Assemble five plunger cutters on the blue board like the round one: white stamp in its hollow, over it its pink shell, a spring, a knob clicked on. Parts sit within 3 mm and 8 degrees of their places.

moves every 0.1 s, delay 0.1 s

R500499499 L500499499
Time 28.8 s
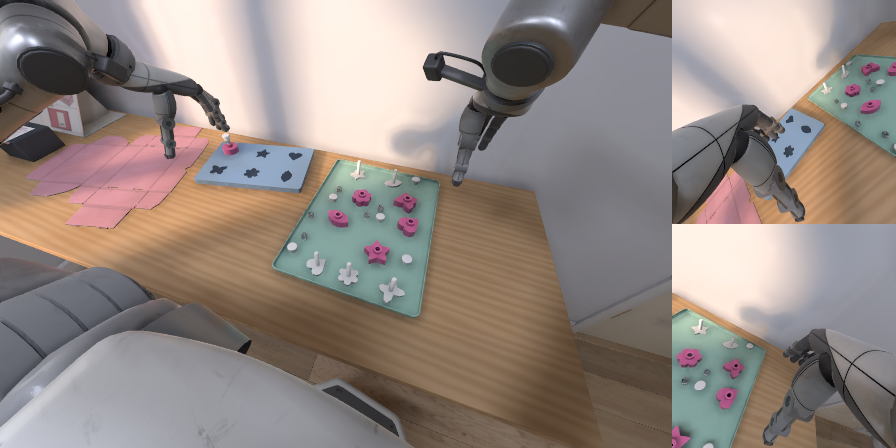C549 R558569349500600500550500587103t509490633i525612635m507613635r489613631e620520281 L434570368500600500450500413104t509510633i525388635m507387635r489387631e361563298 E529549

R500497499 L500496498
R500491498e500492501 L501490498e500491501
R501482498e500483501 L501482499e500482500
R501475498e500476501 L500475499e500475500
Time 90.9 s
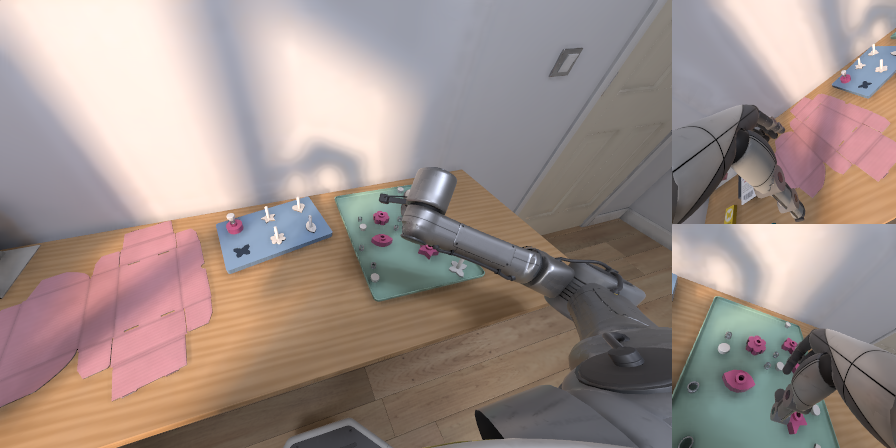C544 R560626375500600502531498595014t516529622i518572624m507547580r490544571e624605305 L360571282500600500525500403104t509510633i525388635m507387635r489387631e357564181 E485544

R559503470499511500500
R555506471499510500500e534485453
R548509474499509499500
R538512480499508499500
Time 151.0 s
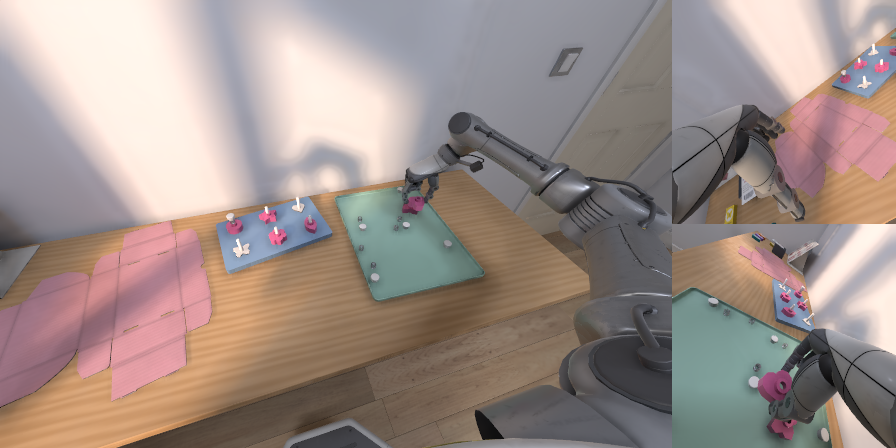C544 R557624409501600499402501518028t513517634i516577635m507548568r489545561e618575329 L360571282500600500525500403104t509510633i525388635m507387635r489387631e357564181 E485544

R447491507501531500500t500512498
R446494507501531501500t500512498
R445496508501531501500t500512498
R444498508501531501500t500512498
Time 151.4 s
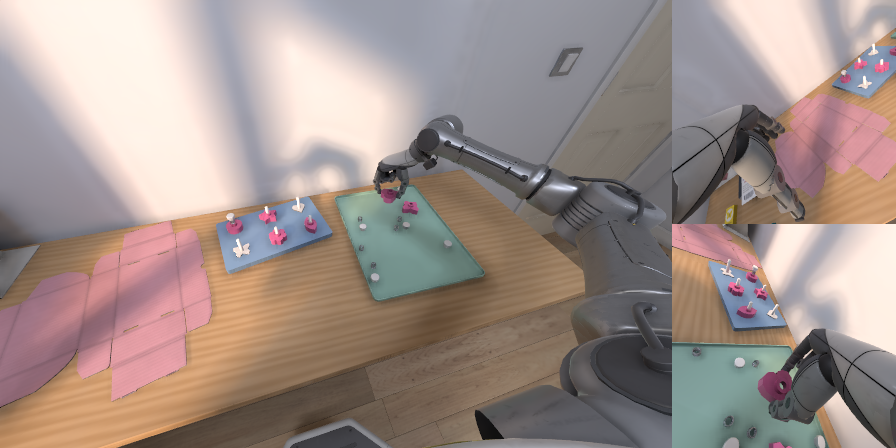C544 R537621412500600499416501554029t513517634i516577635m507548567r489546561e612577333 L360571282500600500525500403104t509510633i525388635m507387635r489387631e357564181 E485544

R444498508501531500500t500512498
R444499508501531500500t500512499
R445500508501531500500t500512499
R446501508501531500500t500512499
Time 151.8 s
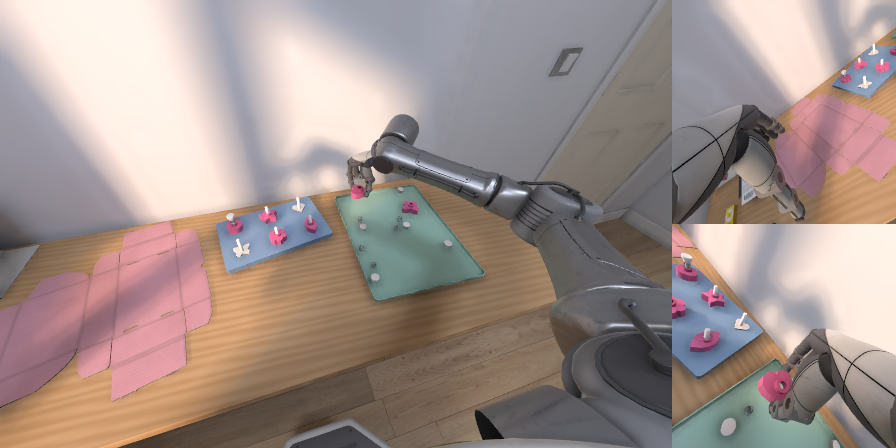C544 R514621415500600498447501585029t513517634i516577635m507548567r489546561e594585341 L360571282500600500525500403104t509510633i525388635m507387635r489387631e357564180 E485544

R445501509501531499500t500513498
R445503508501531499500t500513498
R446504508501531499500t500513498
R451505507501528499500t500512498
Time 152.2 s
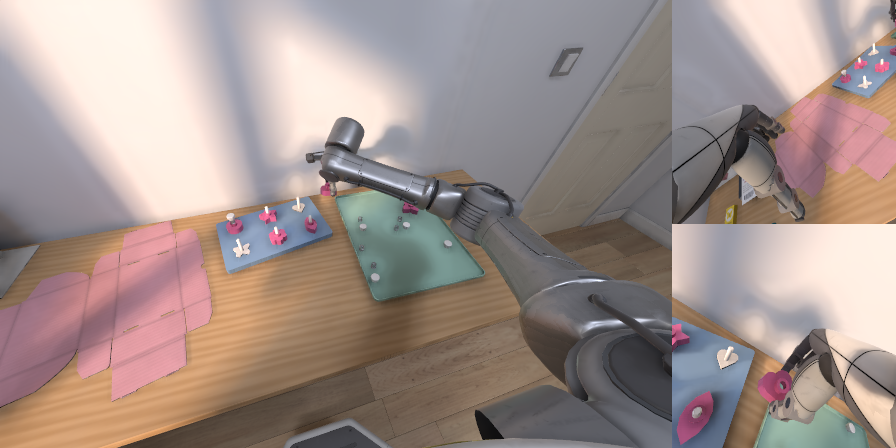C544 R489622420499600498495502600029t513517634i516577635m507548567r489546561e565588347 L360571282500600500525500403104t509510633i525388635m507387635r489387631e357564180 E485544

R457506506501525498500t500512498
R466507504501521498500t500512498
R474508503501516499500t499513498
R485510501501510500500t499513498
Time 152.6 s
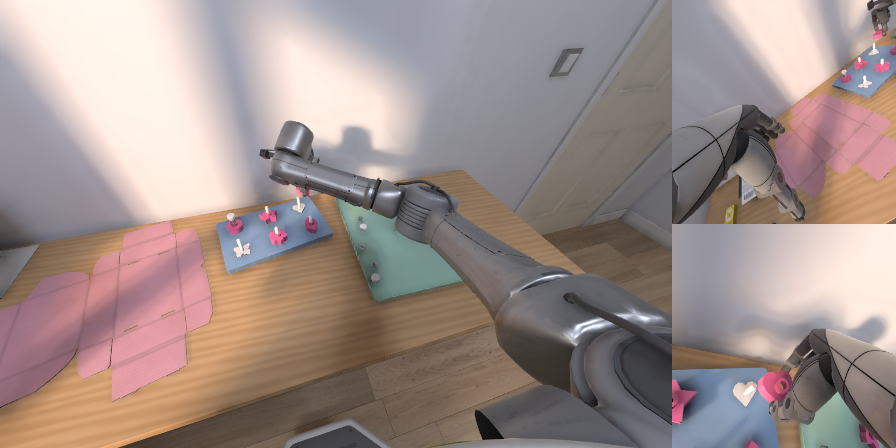C544 R475625422500600498523502597029t513517634i516577635m507548567r489546561e541587347 L361571282500600500525500403104t509510633i525388635m507387635r489387631e358564180 E485544

R493510500t499512498
R498506499t499512498
Rt499512498
Rt499513499
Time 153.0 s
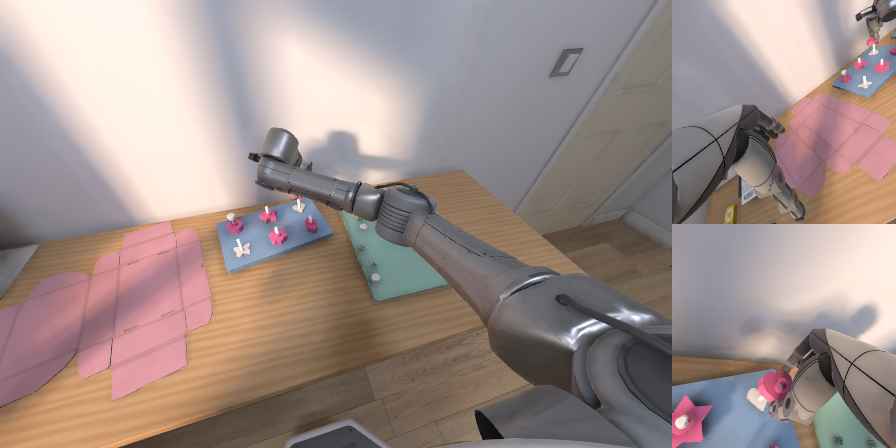C544 R472628423499600499528501596029t513517634i516577635m507548567r489546561e537587346 L361571282500600500525500403104t509510633i525388635m507387635r489387631e357564180 E485544

Rt499513499
Rt499513499
Rt499513498
Rt499513498
Rt499513498
R502499500t499512498
R503499500t499512498
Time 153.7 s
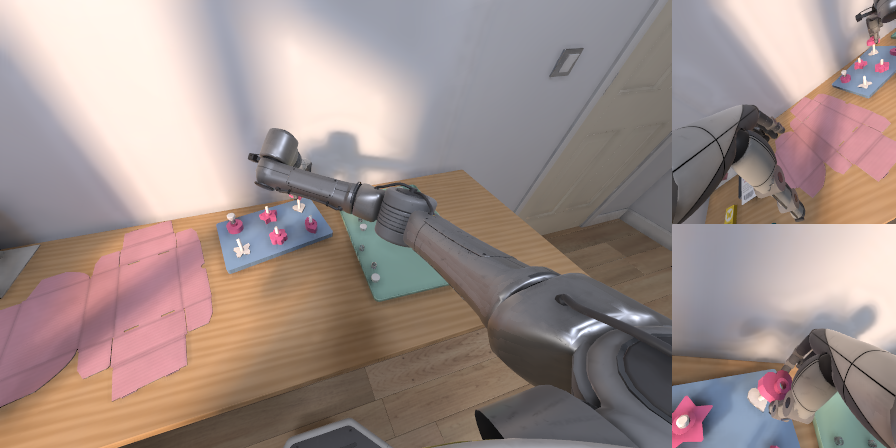C544 R472628423500600499528501596029t513517634i516577635m507548567r489546561e537588346 L361571282500600500525500403104t509510633i525388635m507387635r489387631e357564180 E485544

Rt499512498
Rt499513498
Rt499513498
Rt498513498
R501501499t498512498e499497501
R501505499500499502500t498512498
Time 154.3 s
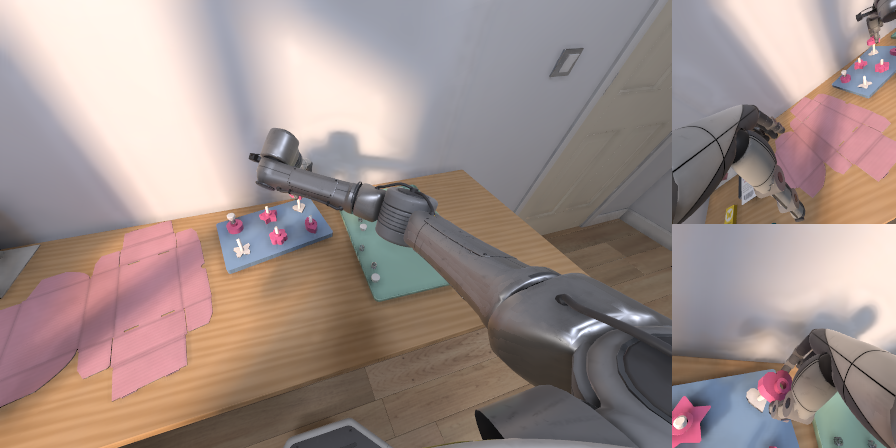C544 R472628423500600499528501596029t513517634i516577635m507548567r489546561e538587346 L361571282500600500525500403104t509510633i525388635m507387635r489387631e358564180 E485544

R502509499500498502500t498513498
R502512499t498513498
R501512499t498513498
R500512499500500501500t498513498
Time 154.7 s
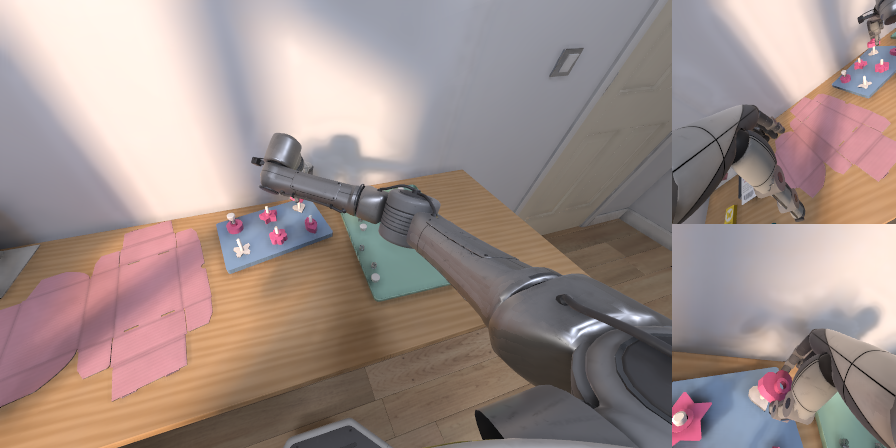C544 R472633423498600499526501596029t513517634i516577635m507548567r489546561e539590345 L361571282500600500525500403104t509510633i525388635m507387635r489387631e357564180 E485544

R501513499t498513498
R501514499t498513498
R501514499t498513498
R501512499t498512498
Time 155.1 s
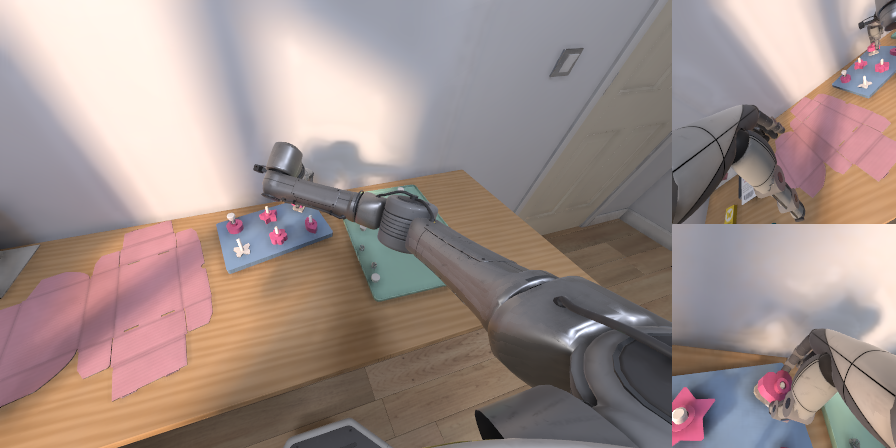C544 R472639423497600499527502596029t513517634i516577635m507548567r489546561e538592344 L361571282500600500525500403104t509510633i525388635m507387635r489387631e357564180 E485544

R501509499t498512498
R501506499t498513498
R501504499t498513498
Rt498513498
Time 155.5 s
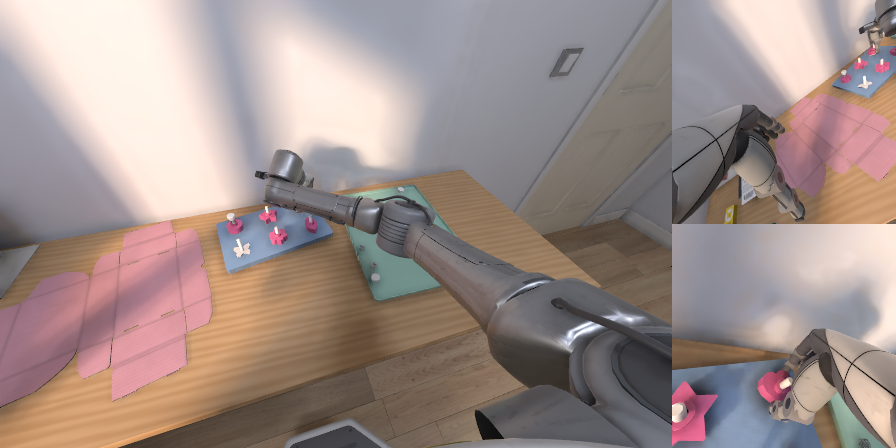C544 R472643423497600499527502596029t513517634i516577635m507548567r489546561e538594343 L361571282500600500525500403104t509510633i525388635m507387635r489387631e357564180 E485544

R502500499t497512498
Rt497512498
Rt497513498
Rt497513498
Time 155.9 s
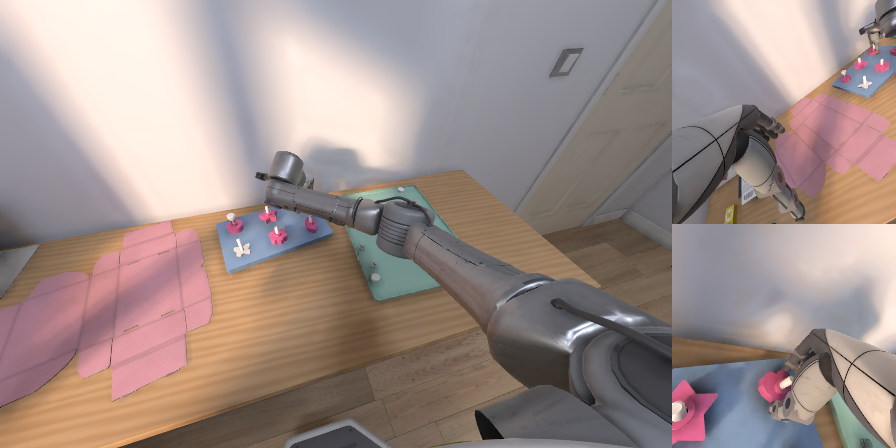C544 R472643423497600499527502596029t513517634i516577635m507548567r489546561e538594343 L361571282500600500525500403104t509510633i525388635m507387635r489387631e357564180 E485544

Rt497513498i502488497
Rt499506499i501494499
R501500500t500501500i499500500
Rt500499500i500501500
R501499499i500501500
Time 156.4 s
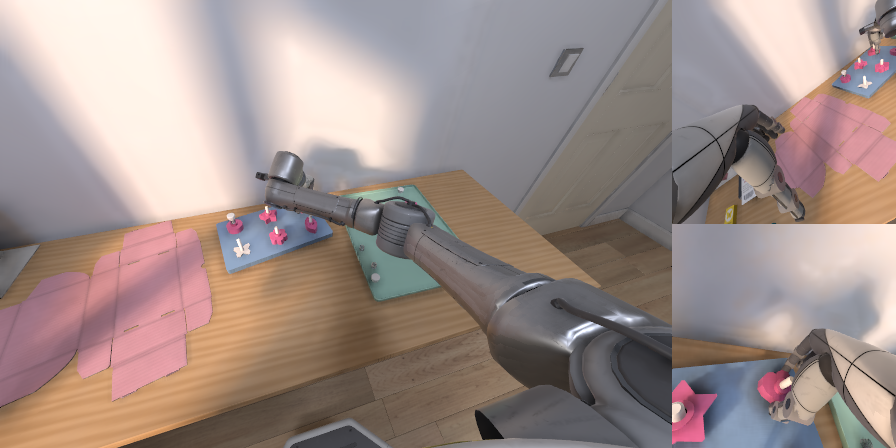C544 R472643423497600499527502596031t513516634i516578636m507548567r489546561e538594343 L361571282500600500525500403104t509510633i525388635m507387635r489387631e357564181 E485544

Rt500499500i500501500
R501498499t500499500i500501500
R501497499t499495500i500505500m500500501
R501495499t499494500i500510500m500499506r500498505
R501489499t499496500m500498508r500499506
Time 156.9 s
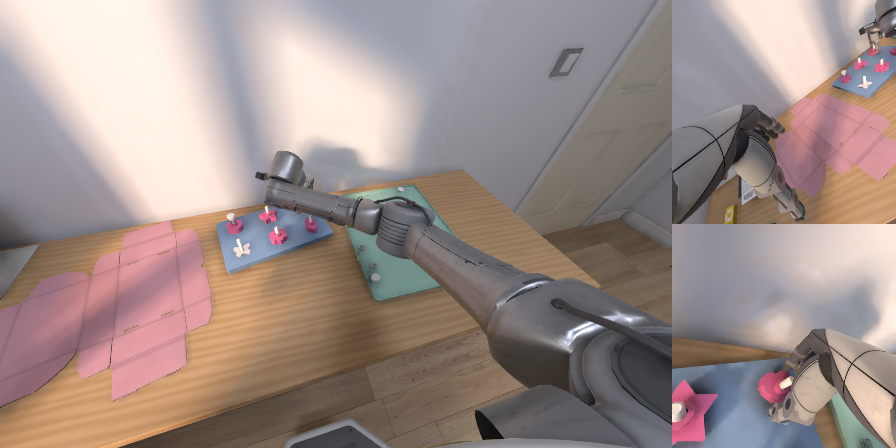C544 R472643423497600499527502596036t512512634i516582636m507548568r489546561e538594343 L361571282500600500525500403104t509510633i525388635m507387635r489387631e357564180 E485544

R501479499t500499500m500498508r500499506
R506469499t500502500i500501500m500500506r500499505
R515462500t500503500m500501504r500498504e515484510
R530465500m500501503r500499503
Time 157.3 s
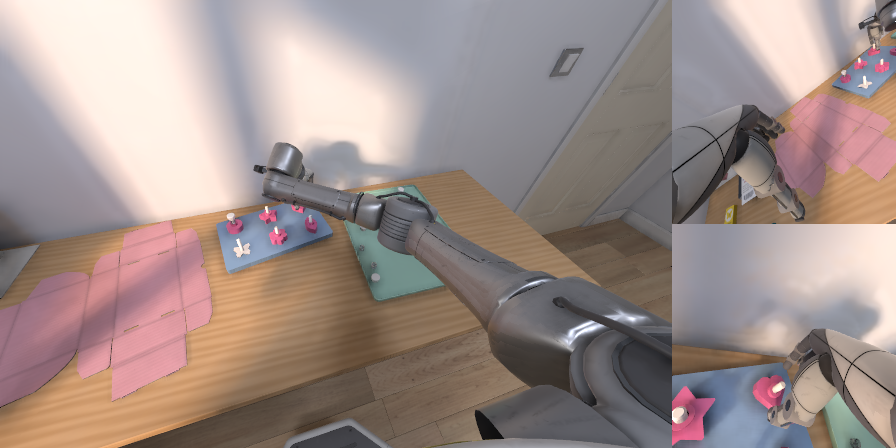C544 R474633423497600499527502596040t512511634i516589636m507547578r490544569e542590346 L361571282500600500525500403104t509510633i525388635m507387635r489387631e358564180 E485544

R548475500500499499500
R561486501500498499500
R566493501e557504498
R567498500499498500500e557502495
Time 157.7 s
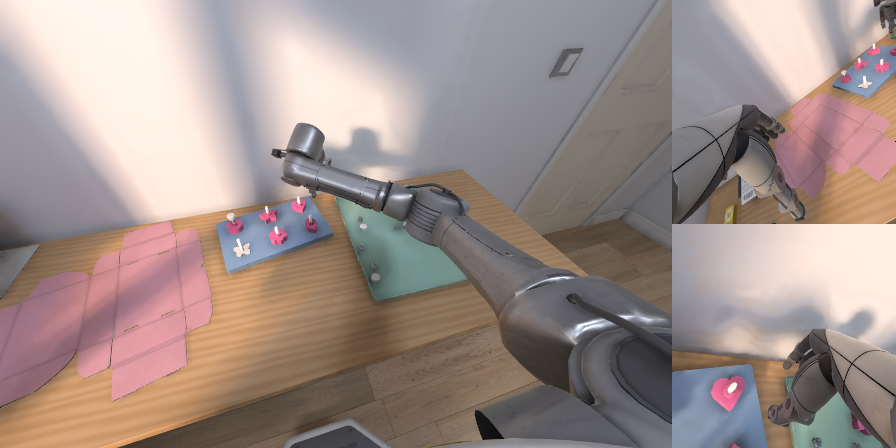C544 R493624423498600500525500597039t512513634i516589636m507547580r489544571e563590347 L361571282500600500525500403104t509510633i525388635m507387635r489387631e357564180 E485544

R566499500e555502491
R566499501500499499500e552500489
R566500501500499499500e551499486
R566500500500498499500e550497484
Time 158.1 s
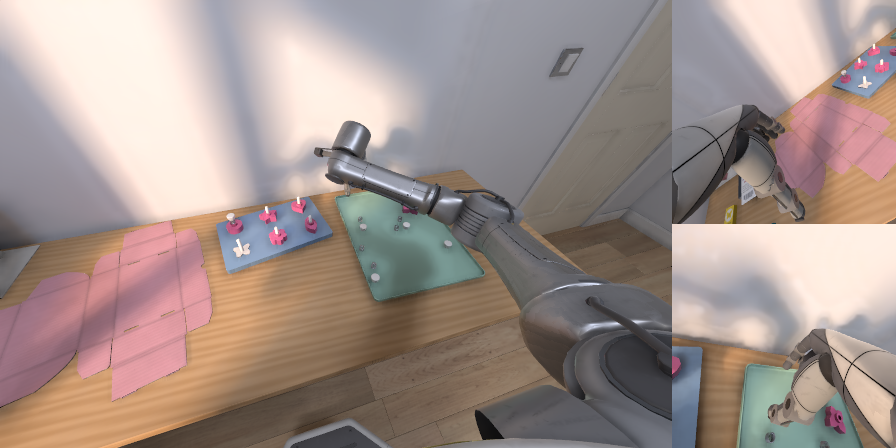C544 R524624423499600500523500597039t512513634i516589636m507547580r489544571e586590342 L360571282500600500525500403104t509510633i525388635m507387635r489387631e357564180 E485544

R566499500e548495482
R566500500500498500500e545493481
R566502501e542492479
R561508500500499499500
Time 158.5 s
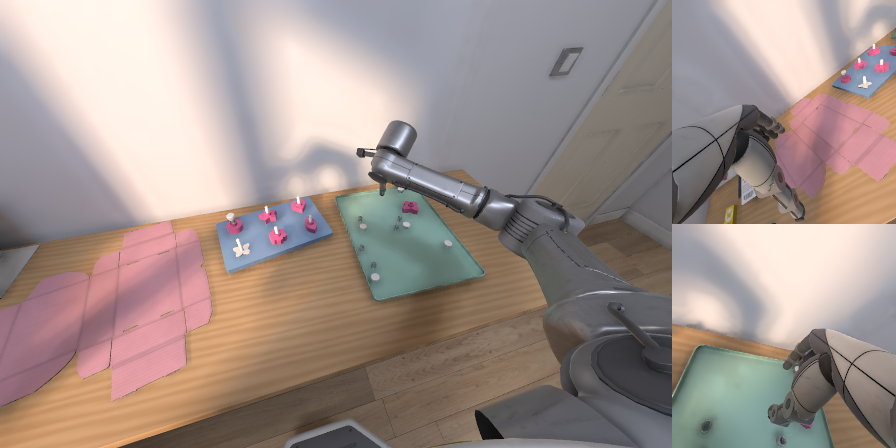C544 R547624424499600500520500598039t512513634i516589636m507547580r489544571e606588333 L360571282500600500525500403104t509510633i525388635m507387635r489387631e357564180 E485544

R552515500500499499500
R540522500
R526526500500499500500
R514524499
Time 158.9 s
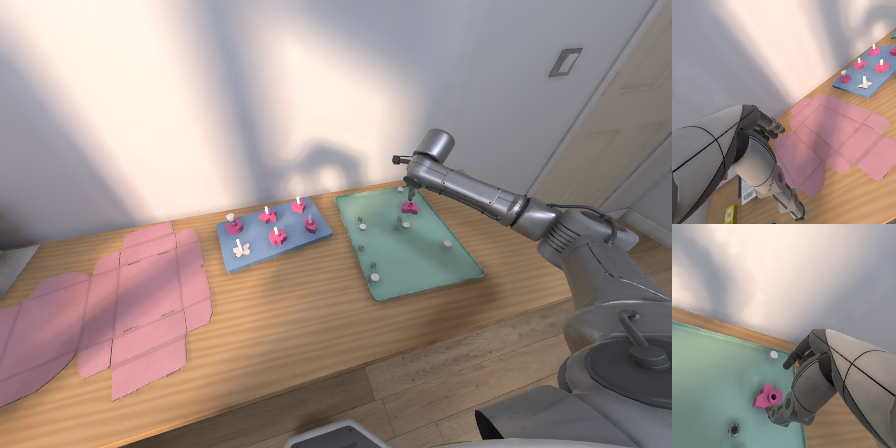C544 R568633424500600500518500598039t512513634i516589636m507547580r489544571e615589326 L360571282500600500525500403104t509510633i525388635m507387635r489387631e357564181 E485544

R505518499
R501511499
hold
hold
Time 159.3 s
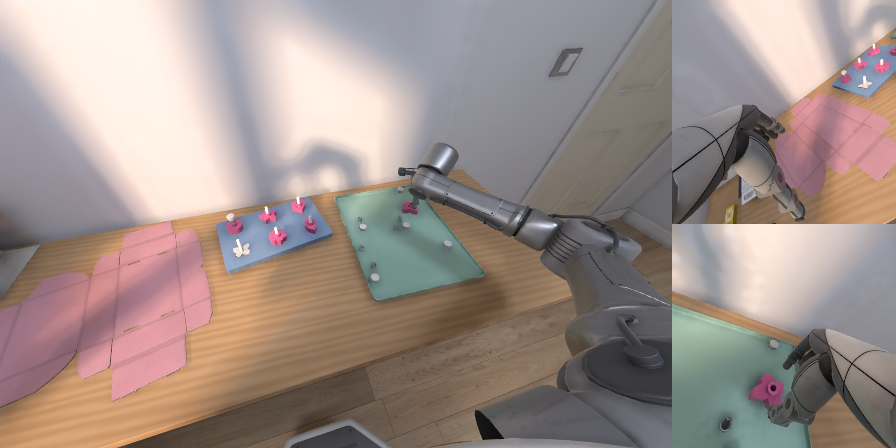C544 R569639424500600500518500598039t512513634i516589636m507547580r489544571e615592325 L360571282500600500525500403104t509510633i525388635m507387635r489387631e357564180 E485544

hold
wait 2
R499499500
hold
hold
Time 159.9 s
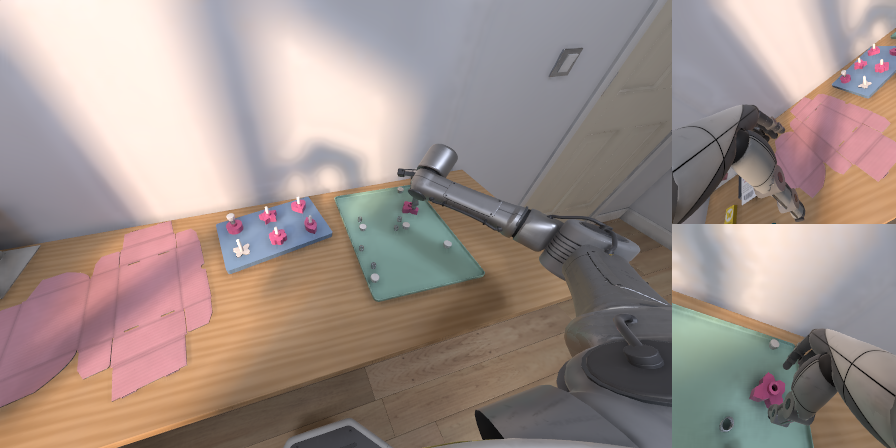C544 R569639424500600500518500598039t512513634i516589636m507547580r489544571e615592325 L360571282500600500525500403104t509510633i525388635m507387635r489387631e357564180 E485544

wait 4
R501507499t500501500i500497500
R500515499t500503500i500495500
R500518499i500495500
R500515499i500495500
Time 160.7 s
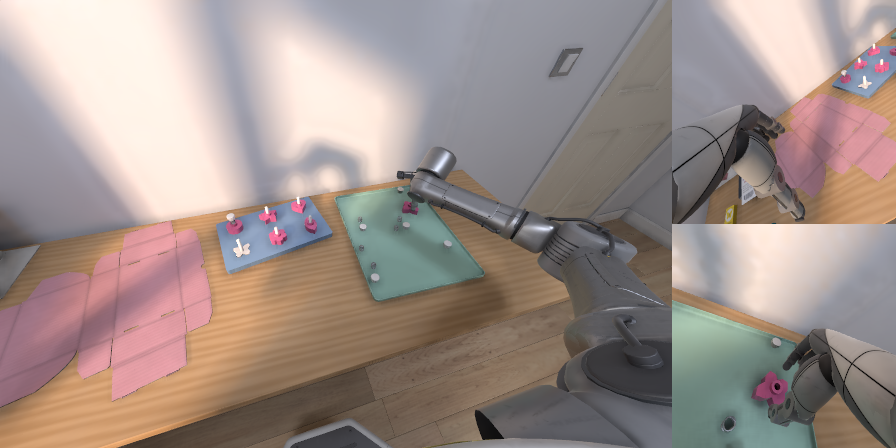C544 R569643424500600500518500598035t513514634i516585636m507547580r489544571e614594324 L360571282500600500525500403104t509510633i525388635m507387635r489387631e357564181 E485544

R501510499t500502500i500495500
R501506499t500502500i500494500
Rt500503500i500494500
Rt500504500i500494500
